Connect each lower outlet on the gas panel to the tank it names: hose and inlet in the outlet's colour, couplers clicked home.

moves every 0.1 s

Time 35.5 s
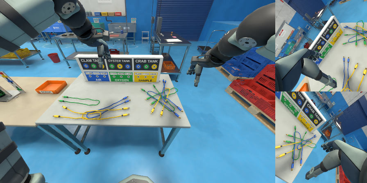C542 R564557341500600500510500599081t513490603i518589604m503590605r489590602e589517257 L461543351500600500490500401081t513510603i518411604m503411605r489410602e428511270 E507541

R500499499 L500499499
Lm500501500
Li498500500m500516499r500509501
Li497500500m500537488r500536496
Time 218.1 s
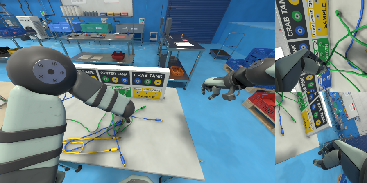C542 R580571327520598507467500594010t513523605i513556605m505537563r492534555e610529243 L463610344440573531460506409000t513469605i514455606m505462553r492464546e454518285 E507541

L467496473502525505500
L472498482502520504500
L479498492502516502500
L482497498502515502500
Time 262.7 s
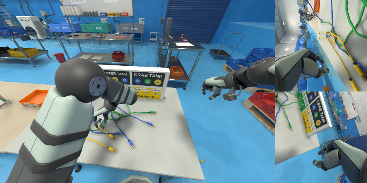C542 R580570326520598507467500594011t513522604i513556605m505536562r492534555e612533246 L451612306497582443600504501010t512477605i512444605m506464562r492466555e471525287 E507541

L508517473501475499500e474503514
L508517474501475500500e469503514
L507514477501478500500e467503512
L505511481501482500500
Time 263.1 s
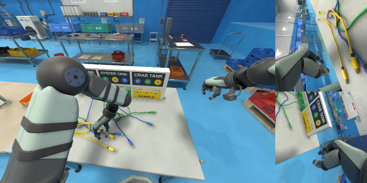C542 R580570326520598507467500594011t513522604i513556605m505536562r492534555e612534246 L456619296517582446594504535010t512477605i512444605m506464562r492466555e458526292 E507541

L503508487501488500500
L502505492501493499500
L501503495500496499500
L500501497500498500500
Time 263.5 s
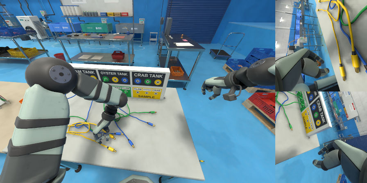C542 R580570326520598507467500594011t513522604i513556605m505536562r492534555e612534246 L457621294522583448590503544010t512477605i512444605m506464562r492466555e450528294 E507541

hold
hold
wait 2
R497499499 L498500500
hold
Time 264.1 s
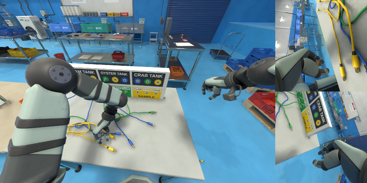C542 R580570326520598507467500595011t513522604i513556605m505536562r492534555e612533246 L457621294522583449590504544010t512477605i512444605m506464562r492466555e449528294 E507541

R497499499
hold
L499500499
hold
B500501497
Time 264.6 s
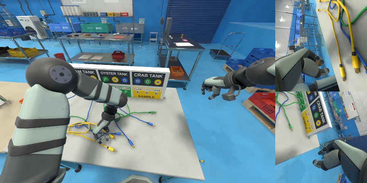C542 R579570326520598507467500594011t513522604i513556605m505536562r492534555e612533247 L457621294522583449590504544010t512477605i512444605m506464562r492466555e449528294 E507541

B500502486
B499504470
B499507454
B498509442
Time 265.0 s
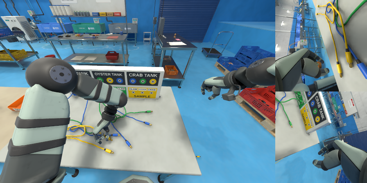C542 R579570326520598507467500594011t513522604i513556605m505536562r492534555e612533246 L457621294522583448590504544010t512477605i512444605m506464562r492466555e449528294 E507541

B498511433
B498511430
B499511431
B499509439
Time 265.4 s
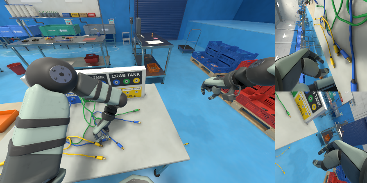C542 R580570326520598507467500594011t513522604i513556605m505536562r492534555e612533247 L457621294522583449590504544010t512477605i512444605m506464562r492466555e450528295 E507541

B499508450
B499505464
B499503479
R499499499
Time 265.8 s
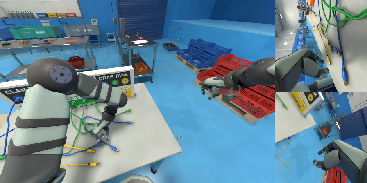C542 R580570326520598507467500594011t513522604i513556605m505536562r492534555e612533247 L457621294522583449590504544010t512477605i512444605m506464562r492466555e450528295 E507541

hold
hold
hold
hold
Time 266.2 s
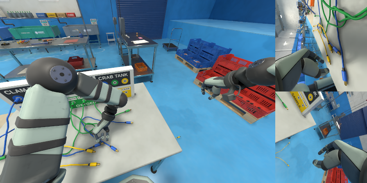C542 R580570326520598507467500594011t513522604i513556605m505536562r492534555e612533247 L457621294522583449590504544010t512477605i512444605m506464562r492466555e449528294 E507541

hold
L499500499
L499501500
L500503500
L500507500
L500509499
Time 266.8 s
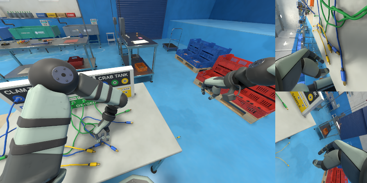C542 R580570326520598507467500594011t513522604i513556605m505536562r492534555e612533247 L457623294522583449590504544010t512477605i512444605m506464562r492466555e450529295 E507541

L499511499
L499510500
L499508499
L499506499
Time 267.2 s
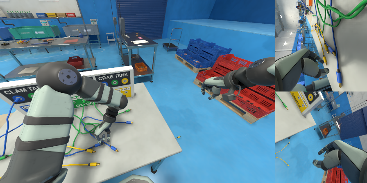C542 R580570326520598507467500594011t513522604i513556605m505536562r492534555e612533246 L457627294522583449590504544010t512477605i512444605m506464562r492466555e449532298 E507541

hold
hold
hold
L500500499500499500500
L500500499500497500500
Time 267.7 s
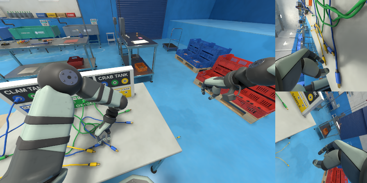C542 R580570326520598507467500594011t513522604i513556605m505536562r492534555e612533246 L457628294522583449589504545010t512477605i512444605m506464562r492466555e449532298 E507541

L500500499500493500500
L501499498500489499500
L502499497500485499500
L503500497500482500500
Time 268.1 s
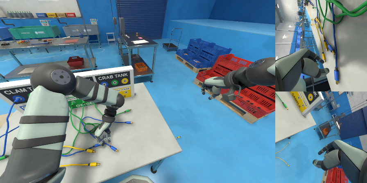C542 R580570326520598507467500594011t513522604i513556605m505536562r492534555e612533246 L458627294530583453581503558010t512477605i512444605m506464562r492466555e442534299 E507541

L504500497500480500500
L504500497500479499500
L503499496500479499500
L503499496500481499500
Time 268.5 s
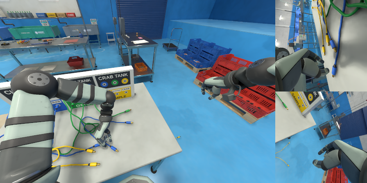C542 R580570326520598507467500594011t513522604i513556605m505536562r492534555e612533246 L461627293543583464560503580010t512477605i512444605m506464562r492466555e426538298 E507541

L503499497499485499500
L503500498500488500500
L502500498500492500500
L501500498500496500500
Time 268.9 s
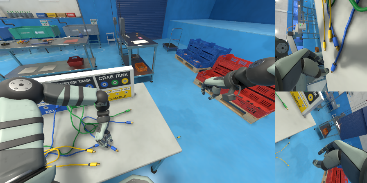C542 R580570326520598507467500594011t513522604i513556605m505536562r492534555e612533246 L462627293550582472544503590010t512477605i512444605m506464562r492466555e416542296 E507541

hold
hold
hold
L499503499
L499508499
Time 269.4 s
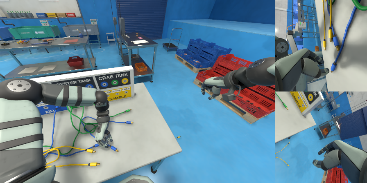C542 R580570326520598507467500594011t513522604i513556605m505536562r492534555e612533247 L462628293550582473543504590010t512477605i512444605m506464562r492466555e415543296 E507541

L499515500
L499519500
L500517499
L500514499
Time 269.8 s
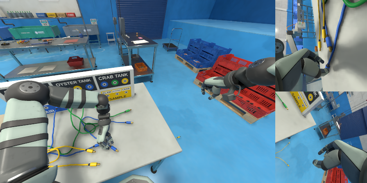C542 R580570326520598507467500594011t513522604i513556605m505536562r492534555e612533246 L462635293550582473543504590010t512477605i512444605m506464562r492466555e416547298 E507541

L500509499
L499505499
L499502499
hold
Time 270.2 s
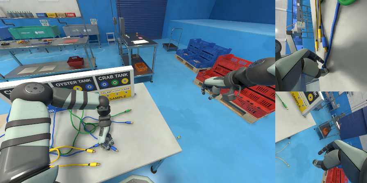C542 R580570326520598507467500594011t513522604i513556605m505536562r492534555e612533247 L462638293550582473543503590010t511477605i512444605m506464562r492466555e417549299 E507541

hold
Lt501497500i500504500
L500500499t501495500i500505500
Li501506500
Lt501495500i501506500
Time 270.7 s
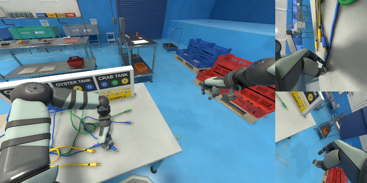C542 R580570326520598507467500594011t513522604i513556605m505536562r492534555e612533246 L462638293550582473543503590004t511473605i513450606m505464562r492466555e417549299 E507541

Lt501495500i501506500
Lt501495500i500506500
Lt501497500i500504500
Lt502491497i502509496m500500499
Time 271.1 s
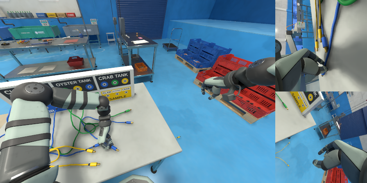C542 R580570326520598507467500594011t513522604i513556605m505536562r492534555e612533247 L462638293550582473543504590000t511471605i513452607m505464562r492466555e417549299 E507541

Lt503480493i504520492m500500497r500500498
Lt504475490i505525488
Lt503479492i504522491m500500497r500500497
Lt503477491i504523489m500500497
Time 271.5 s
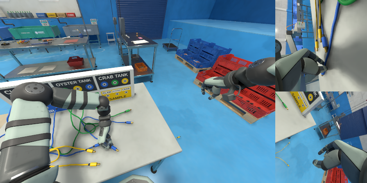C542 R580570326520598507467500594011t513522604i513556605m505536562r492534555e612533247 L462638293550582473543504590000t512469605i514454606m506464559r492466553e417549299 E507541

Lt503477490i505524488r500500498
Lm500500497r500500498
Lr500500498
Lt502485495i503516494m500500497r500500498e505497501
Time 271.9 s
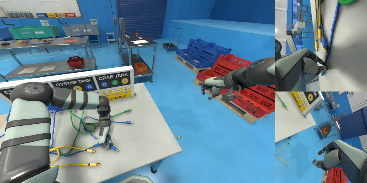C542 R580570326520598507467500594011t513522604i513556605m505536562r492534555e612533247 L462638293550582473543504590000t512469605i513454606m506464555r492466550e417549299 E507541

Lt502483494i503518493r500500498e510489500
Lt502481492i503521491m500499498r500499498e515483499
Lt503478491i503523489e517483498
Lt503476490i503525488m500499499r500499499e518484498
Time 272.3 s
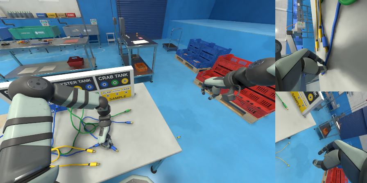C542 R580570326520598507467500594011t513522604i513556605m505536562r492534555e612533247 L462638293550582472544504590000t512469605i514454606m506463553r492465548e422543299 E507541

Lt503475489i504526487r500499499e519485499
Le520486499
Lr500499499e520487499
L499498499
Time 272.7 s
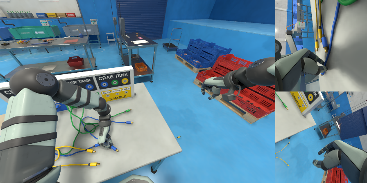C542 R580570326520598507467500594011t513522604i513556605m505536562r492534555e612533247 L462638293550582473544504590000t511469605i514454606m506462553r492464547e429536298 E507541

L499496499
L496490498501502501500t503479491i504522490
L492483497501504502500t502486495i502515494
L487475494503508503500t502487496i502514495e516474483
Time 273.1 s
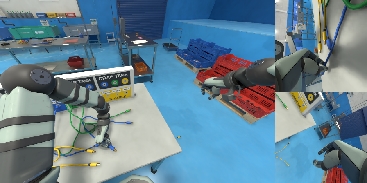C542 R580570326520598507467500594011t513522604i513556605m505536562r492534555e612533246 L460633292547583471547503588000t511469605i513454606m506462553r492464547e431532295 E507541

L481469492504511505500
L473466491505515507500
L466465492506519508500
L461469493507522507500t503484495i503516494
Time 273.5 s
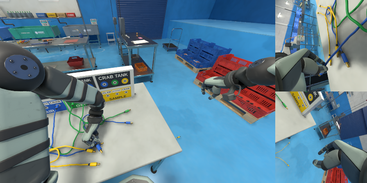C542 R580570326520598507467500594011t513522604i513556605m505536562r492534555e612533247 L447618289531590469567502574000t511470605i513454606m506462553r492464547e443517283 E507541

L456472495507523507500t503485495i503515494
L453477498507524506500t503483494i503517493
L450480500507526505500t502486495i501515494
L451485501506527504500t502484494i501517493
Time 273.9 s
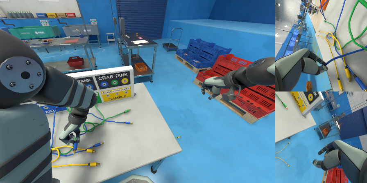C542 R580570326520598507467500594011t513522604i513556605m505536562r492534555e612533247 L426609289513595471589502545000t511469605i515453606m506462553r492464547e459509270 E507541

L452487501505528503500t502486495i502515494
L456490501504528502500t502484494i500517493
L459493500503529501500t504482494i499519492
L462496500502529501500t506480492i503522490
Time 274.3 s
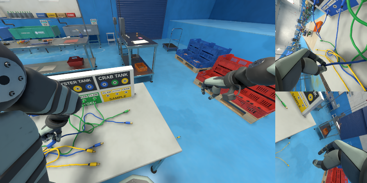C542 R580570326520598507467500594011t513522604i513556605m505536562r492534555e612533247 L408605289499596474600503505000t508468604i514454606m506462553r492464547e461506263 E507541

L464497501501529501500t506478491i503524489
L465498501500530500500t507476489i505526487
L466498501500530500500e483495491
L466498501499529500500e490497495
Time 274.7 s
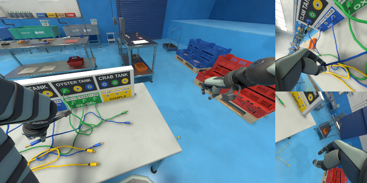C542 R580570326520598507467500594011t513522604i513556605m505536562r492534555e612533247 L393604290488596476593503463000t508468604i514454606m506462553r492464547e453504258 E507541

L468498502498529501500e489499498
L469499502496529502500e484500499
L470499502495529502500e482500502
L471499502493529502500e481501505
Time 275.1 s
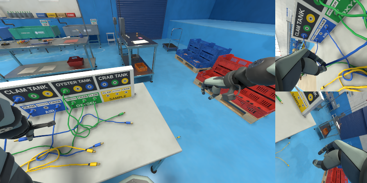C542 R580570326520598507467500594011t513522604i513556605m505536562r492534555e612533247 L379604291476595478570500428000t508468604i514454606m506462553r492464547e446504257 E507541

L472499502492528503500e480503508
L473500502492528504500e479506511
L473500502492529504500t507478491i504523489e478508514
L474500502492529504500t507476490i504525488e478510518
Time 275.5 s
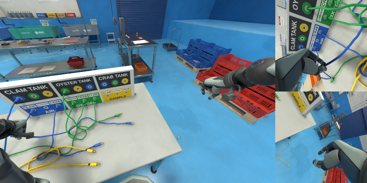C542 R580570326520598507467500594011t513522604i513556605m505536562r492534555e612533247 L367604292462590478535493407000t508468604i514454606m506462553r492464547e438506262 E507541

L475500503492529504500t507478491i504523489e478512521
L478501504493529505500i504524489e479515523
L481501505493528505500t506483494i503519492e479516520
L484501506493528505500t506482493i503520491e477512510
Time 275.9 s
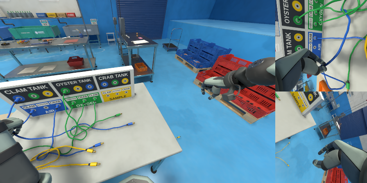C542 R580570326520598507467500594011t513522604i513556605m505536562r492534555e612533247 L357604294449585486496482402000t508468604i514454606m506462553r492464547e429511270 E507541

L485501507494528506500t505487496i502514495e476509501
L486501507494528506500
L487501507494527506500
L489501506495524505500
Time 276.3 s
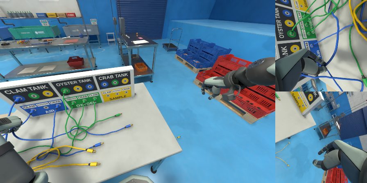C542 R580570326520598507467500594011t513522604i513556605m505536562r492534555e612533247 L351605298440580501460471413000t508469605i515454606m506462553r492464547e419515270 E507541

L490501505496520504500
L493500503497514503500
L496500501498509502500
L498499500499505501500
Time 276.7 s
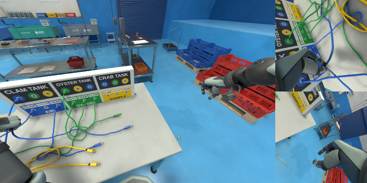C542 R580570326520598507467500594011t513522604i513556605m505536562r492534555e612533247 L349605299438578509445466423000t509469605i515454606m506462553r492464547e414518269 E507541

L499499500
hold
hold
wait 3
L502499498
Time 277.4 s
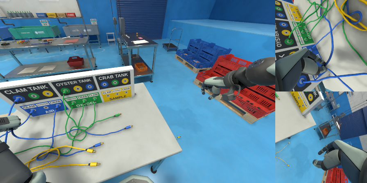C542 R580570326520598507467500594011t513522604i513556605m505536562r492534555e612533247 L348605300438578510445466424000t509469605i515454606m506462553r492464547e413518269 E507541

hold
L501498499
hold
hold
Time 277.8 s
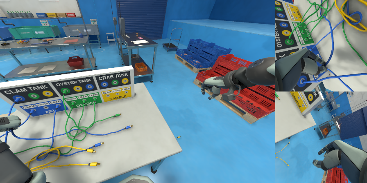C542 R580570326520598507467500594011t513522604i513556605m505536562r492534555e612533247 L349605299438578510445466424000t509469605i515454606m506462553r492464547e414518269 E507541

L500501502500502500500
L500504505500505501500
L501508510500509502500
L501510515501513503500
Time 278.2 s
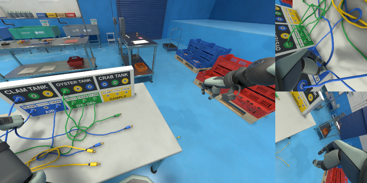C542 R580570326520598507467500594011t513522604i513556605m505536562r492534555e612533247 L349607303438577515439465429000t509469605i515454606m506462553r492464547e412519270 E507541

L501514521501517503500
L501517526501521504500
L501519529501522504500
L501519529501522504500
